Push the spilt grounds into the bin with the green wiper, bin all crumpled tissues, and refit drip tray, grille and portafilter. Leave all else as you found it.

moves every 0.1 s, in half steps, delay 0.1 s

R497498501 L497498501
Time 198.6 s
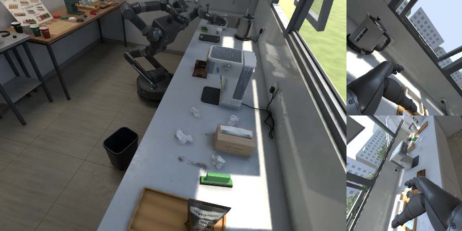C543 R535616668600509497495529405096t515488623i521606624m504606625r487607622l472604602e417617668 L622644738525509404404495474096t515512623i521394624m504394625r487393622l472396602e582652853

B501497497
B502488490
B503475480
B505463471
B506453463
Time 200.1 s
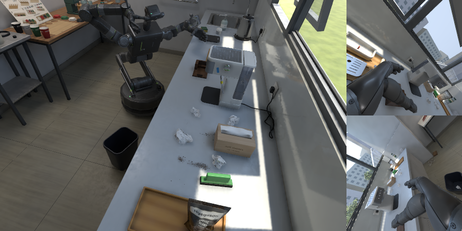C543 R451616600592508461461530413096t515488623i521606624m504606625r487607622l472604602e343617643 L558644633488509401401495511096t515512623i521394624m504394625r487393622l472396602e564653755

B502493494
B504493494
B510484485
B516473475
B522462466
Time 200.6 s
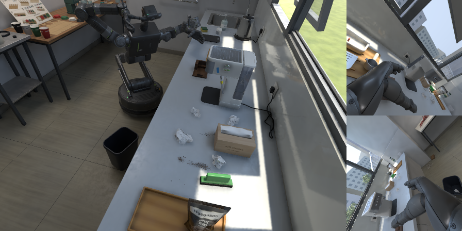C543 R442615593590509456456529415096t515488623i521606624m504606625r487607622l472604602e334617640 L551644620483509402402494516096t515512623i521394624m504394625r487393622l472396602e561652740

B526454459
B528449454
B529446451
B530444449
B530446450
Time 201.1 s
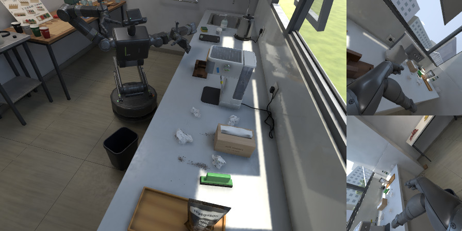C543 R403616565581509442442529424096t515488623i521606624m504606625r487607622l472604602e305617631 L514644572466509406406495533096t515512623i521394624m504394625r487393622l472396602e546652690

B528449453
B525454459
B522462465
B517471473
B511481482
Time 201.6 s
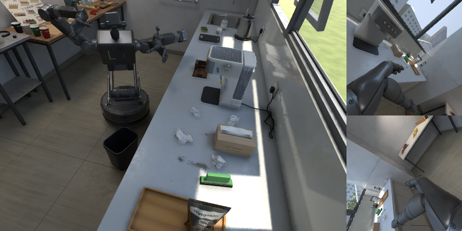C543 R366616547571509430431530434096t515488623i521606624m504606625r487607622l472604602e280617628 L477644538453509412412495547096t515512623i521394624m504394625r487393622l472396602e528653651

hold
hold
hold
hold
hold
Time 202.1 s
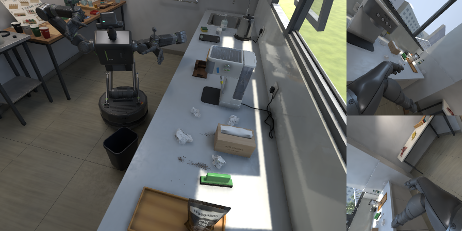C543 R364615547570509429430529434096t515488623i521606624m504606625r487607622l472604602e278617628 L475644537452509413412495548096t515512623i521394624m504394625r487393622l472396602e526653647

hold
hold
hold
hold
hold
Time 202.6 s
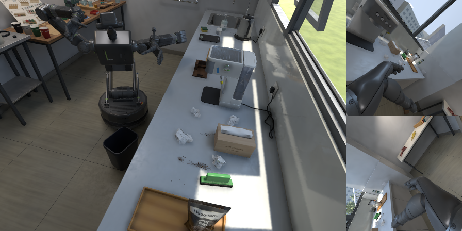C543 R364616547570509429430529434096t515488623i521606624m504606625r487607622l472604602e278617628 L475644536452509413412495548096t515512623i521394624m504394625r487393622l472396602e526653647

hold
R497500501501500498500
R492504498506500494500
R486512492512498484500e487514495
R480520486519498474500e479522492
R477528484527496465500e474530489
R473534482534494457500e467540485
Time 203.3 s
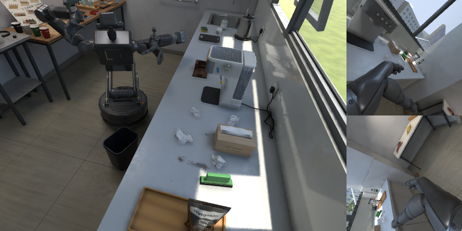C543 R361619544572506431437547438096t515488623i521606624m504606625r487607622l472604602e274622626 L475644536452509413413495548096t515512623i521394624m504394625r487393622l472396602e526653647

R473540480540494447500e463548481
R475546476546494436500e458558476
R479548476550494429500e458566473
R483550477557492422500e458576469
R488550477562492413500e460584465
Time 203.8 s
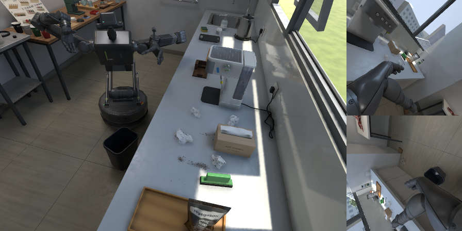C543 R355631538576490435483593467096t515488623i521606624m504606625r487607622l472604602e263639619 L475644536452509413413495548096t515512623i521394624m504394625r487393622l472396602e526653647

R492548474566492409500e465592461
R498548471572492403500e472600456
R504548465577494403500e482604451
R507550460581494404500e491610448
R512556456585492404500e499616446
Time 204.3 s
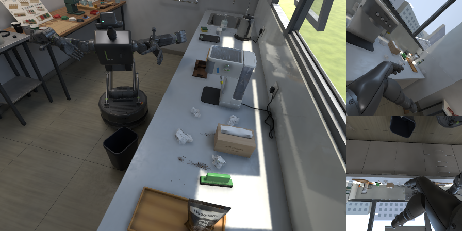C543 R353645528562474426566569531096t515488623i521606624m504606625r487607622l472604602e256667607 L474644536452509413413495548096t515512623i521394624m504394625r487393622l472396602e526653647

R520564454591492407500e509614448
R532578452597492413500e522608446
R548590454599490421500e532604445
R561598462598488430500e542598448
R577608475599484440500e550594450
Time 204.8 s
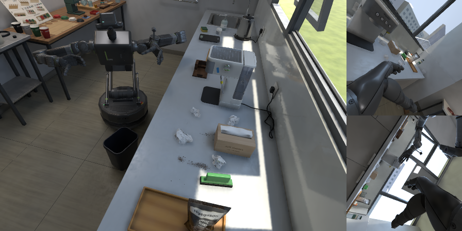C543 R362667515555501416576458549096t515488623i521606624m504606625r487607622l472604602e263696592 L474644536452509413412495548096t515512623i521394624m504394625r487393622l472396602e526653647

R591612490599482449500e555586453
R598624499596484461500e558578460
R589652498588492479500e555568472
R561690494575504502500
R535726499564512521500e534550501
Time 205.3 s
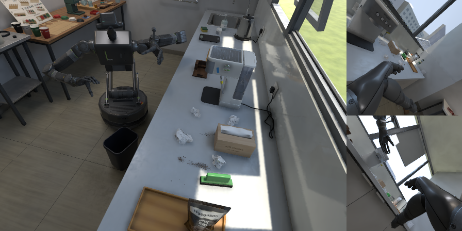C543 R387706512570544443549413492096t515488623i521606624m504606625r487607622l472604602e278717583 L475644536452509413412495548096t515512623i521394624m504394625r487393622l472396602e526653647

R514734515553512533500e528546512
R499718534544508537500e522538515
R490684545535504536500e517528514
R488646549529502530500
R489602542520500521500
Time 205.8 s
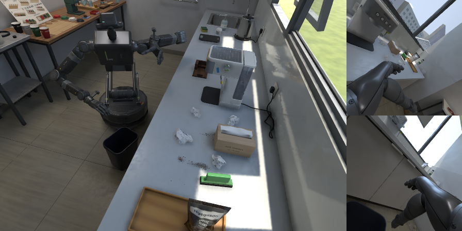C543 R388766520546582467568443454096t515488623i521606624m504606625r487607622l472604602e284727587 L475644536452509413412495548096t515512623i521394624m504394625r487393622l472396602e526653647

R490562529513500514500
R495528513
hold
hold
hold
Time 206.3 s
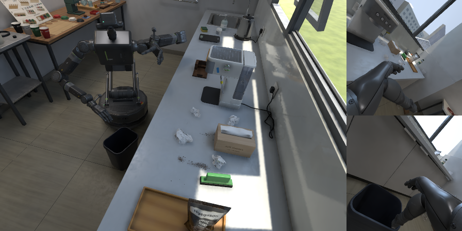C543 R387778526539588474573453450096t515488623i521606624m504606625r487607622l472604602e285728588 L475644536452509413412495548096t515512623i521394624m504394625r487393622l472396602e526653647

R499496502
R499500502t500503501i500497501m500497500r500497500l500498501
R499510502t500508501i500492501m500491500r500491500l500494503
R499526502t500512501i500489501m500488500r500488500l500492504
R499546502500498500500t500512500i500487500m500488500r500488500
R499562502t500504501i500499500m500499500r500495500l500495502
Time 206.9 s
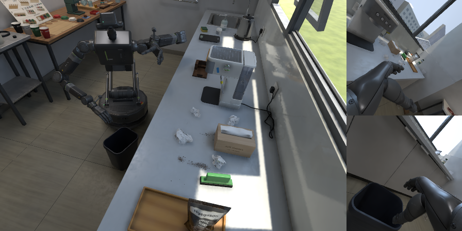C543 R386785526539588474573453451080t515499624i521594626m504595625r488595622l472597606e286730588 L475644536452509413412495548096t515512623i521394624m504394625r487393622l472396602e526653647

R500568500t500517501i500492501m500495500r500495500l501495502
R499566502t500503500i500497500m500496500
R499550502t500514499i500492500m500495500
R499530502t501523497i500488500m500493500
R499512502t500500499i500500499m500498500
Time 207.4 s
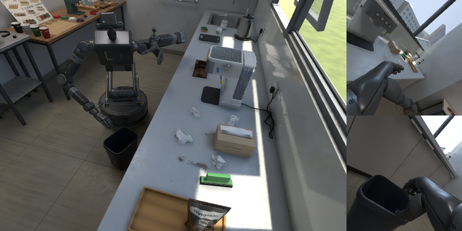C543 R387800526539588474573453451056t515516625i521585626m504589625r488590622l473592608e292734589 L475644536452509413412495548096t515512623i521394624m504394625r487393622l472396602e526653647

Rt500489500i500504500m500501500l500499501
Rm500503500
Ri500504500l500499500
hold
hold
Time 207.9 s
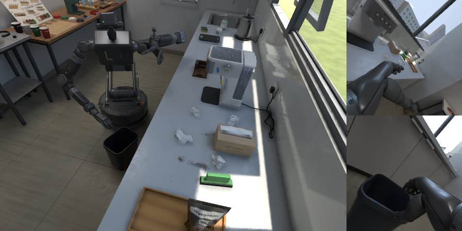C543 R386800526539588474573453451069t515505625i521589626m504590625r488590622l473588609e292735589 L475644536452509413412495548096t515512623i521394624m504394625r487393622l472396602e526653647

R500496500l499503499
hold
R498496499
R497496501
hold
Rm500499500l500501500
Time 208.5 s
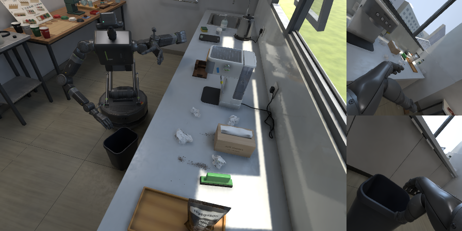C543 R386800526539588474573453451070t515505625i521589626m504590625r488590622l473589609e292734589 L475644536452509413412495548096t515512623i521394624m504394625r487393622l472396602e526653647

R502506501t500504500i500496500m500495500r500495500l500497500
R502520501
R503542502t500504500i500496500m500495500r500495500l499496500
R506564501t500504500i500496500m500495500r500495500l499496500
R509578501t500504500i500495500m500495500r500495500l500495500
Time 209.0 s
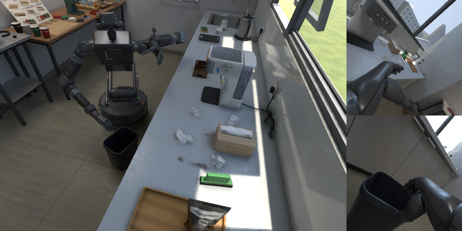C543 R387809526539588474573453451060t515509625i521585626m504584625r488584622l472584609e297738588 L475644536452509413412495548096t515512623i521394624m504394625r487393622l472396602e526653647

R512584500t500504500m500495500r500495500l500496500
R512576500t500504500i500495500m500495500r500495500l500496500
R511564497499500502500t500504500i500495500m500495500r500495500l500496500
R510548494t500504500i500495500m500495500r500495500l500496500
R510534494t500504500i500495500m500495500r500495500l500496500
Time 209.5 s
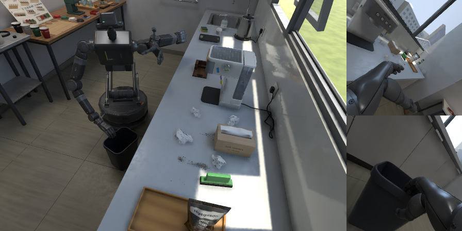C543 R390829525539588474574453451046t515515625i521577626m504576625r488576622l472578609e312744586 L475644536452509413412495548096t515512623i521394624m504394625r487393622l472396602e526653647

R507524495t500504500i500495500m500495500r500495500l500496500
R506514497t500505500i500494500m500495500r500495500l500496500
Rt500505500i500494500m500495500r500495500l500495500
R500500500t500505500i500494500m500495500r500495500l500495500
Rt500505500i500494500m500495500r500495500l500495500
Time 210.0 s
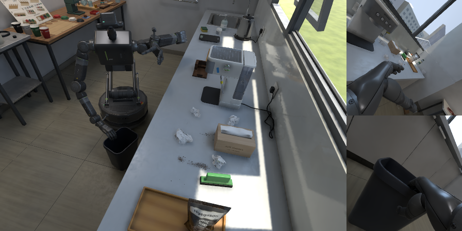C543 R392833524539588474574453451032t515521625i521569626m504568625r488569622l472571609e318745584 L475644536452509413412495548096t515512623i521394624m504394625r487393622l472396602e526653647

Rt500505500i500494500m500495500r500495500l500495500
Rt499505500i500494500m500495500r500495500l500495500
Rt499505500i500494500m500495500r500495500l500495500
Rt500506500i500494500m500495500r500495500l500494500
Rt500506500i500494500m500495500r500495500l500499500
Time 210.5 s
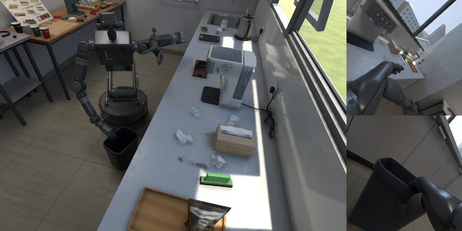C543 R392833524538588474574453451016t515529625i521560626m504560626r488561622l472564609e318745584 L475644536452509413412495548096t515512623i521394624m504394625r487393622l472396602e526653647

Rt500506500i500498500m500495500r500495500l500501500
Rt500506500m500495500r500495500
Rt500506500m500494500r500495500
Rt500506500m500494500r500495500
Rt501509497i500493498m500498499r500498499l500499500
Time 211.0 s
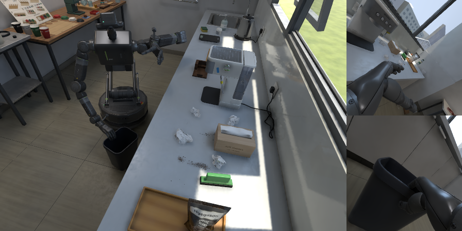C543 R392833524538589474574453451006t515535625i521558626m504554626r487555622l472564609e318745584 L475644536452509413412495548096t515512623i521394624m504394625r487393622l472396602e526653647

Rt502522491i499486495m500496497r500496498l501498500
Rt504534482i499481491m501492494r501494497l501497499
Rt505535481m501491494
R500494500t505535482i499484493m501490495
R500492500m500490495
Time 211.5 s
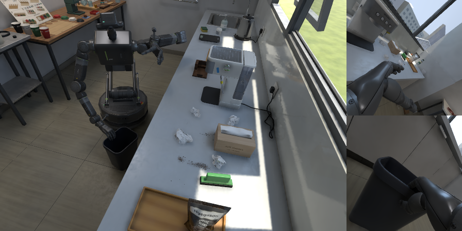C543 R392833524538589474574454451001t516538624i523553624m505553625r488554622l473561608e318745584 L475644536452509413412494548096t515512623i521394624m504394625r487393622l472396602e526653647

R500484500t503534482
R503474499
R503460499
R500448500
R499430502
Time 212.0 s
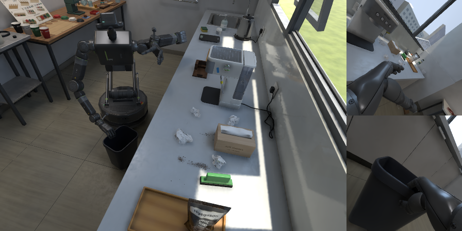C543 R392826524537589474574455451001t516537624i526552624m505553625r488554622l473561608e311743585 L475644536452509413412495548096t515512623i521394624m504394625r487393622l472396602e526653647

R499414502
R502404501
R502400501
R502394501
R502394501t504536482i494485493r501493497
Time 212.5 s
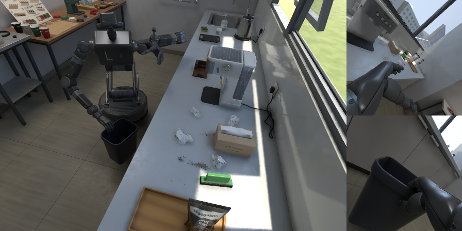C543 R392804524537589474574455450001t516537624i526552624m505553625r488554622l473561608e299738587 L475644536452509413413495548096t515512623i521394624m504394625r487393622l472396602e526653647

R502396501
R502402501
R501420503t504536481i493484492
R499442502
R499466502
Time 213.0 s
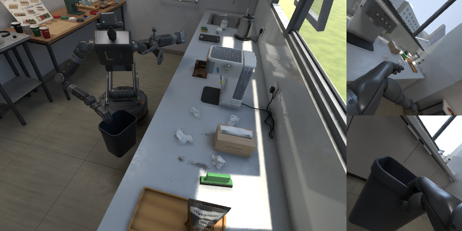C543 R392779524537589474574455450001t515537624i520553624m505552625r488553622l473561608e289730585 L475644536452509413412495548096t515512623i521394624m504394625r487393622l472396602e526653647

R500484500i500486494
hold
R499496502498500496500m500493496r500499499
Ri500483492
hold
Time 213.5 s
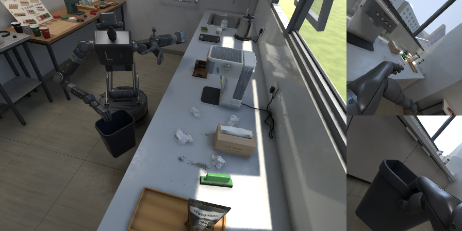C543 R392778524538589474574454450000t517537624i519554625m504551624r488550620l473561608e288730585 L475644536452509413412495548096t515512623i521394624m504394625r487393622l472396602e526653647

R499494502496500495500
Ri503486494 L498496503
R500486500 L497488505
R501472498497500498500e505480503 L499476506498500499500e497472505
R499460497495500497500t502535482i500483493r500499500e508462507 L499464506e496450511
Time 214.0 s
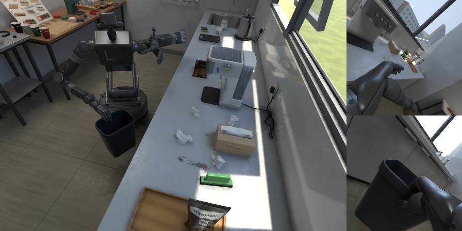C543 R392776524538589474574453451000t517538624i521554625m504552625r488551620l473561608e289728586 L474642536452509413412495548096t515512623i521394624m504394625r487393622l472396602e525651648

R497452501e508450509 L498454511e493434512
R498452503e508446507 L499454506500500500500e491428511
R500444500e507442504 L499446502e490422510
R500446500i493485492m501491495r501493497e507444504 L499450502500500500500e491424508
R497450501e506444506 L498452503e491430508
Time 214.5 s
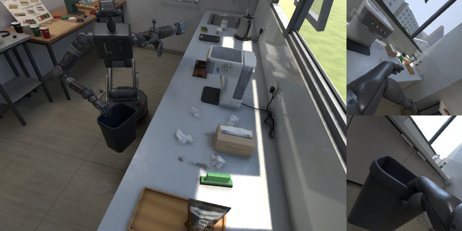C543 R392762524539588472573452451001t516537624i525552625m504553625r488555622l473562609e290713587 L474628538452508413412496548096t515512623i521394624m504394625r487393622l472396602e523631652

R498454503e506446506 L498456503e492434507
R499458502i502487495e509448505 L499460502e493438505
R500458500e509448505 L499460502e494438503
R499454502i502485494r500498499e507446504 L499456502e494436503
R499454502t503535481i499483492e507446504 L499458502e494440503
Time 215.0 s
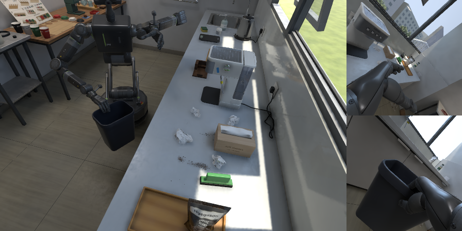C543 R392751524539588473573453451000t516537624i521554625m504552625r488550621l473561608e292697588 L474616538452508413413495548096t515512623i521394624m504394625r487393622l472396602e521614654

R497456501e507446504 L499460502e493442500
R497454501i501485493r501496498e507446504 L499458502e492442502
R499452502e507446504 L497454501e492442502
R499458502e507448504 L496460502e493446500
R499458502e507450504 L499460502e495448501
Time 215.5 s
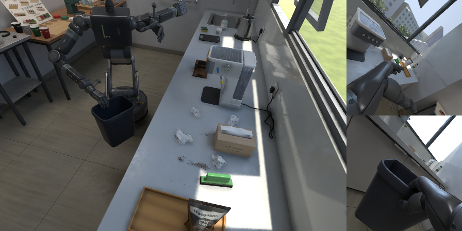C543 R392740524539588473573453451000t516538624i522554625m504552625r488551621l473561608e294682588 L474605538451508413413496548096t515512623i521394624m504394625r487393622l472396602e519598654

R498458503e507450504 L500460500e495450501
R497454501e505448503 L497458501e494448499
R499456502e507450504 L497460501e496450500
R499458502e507450504 L499460502e496452500
R498458503e506448501 L500460500502500501500e496452500
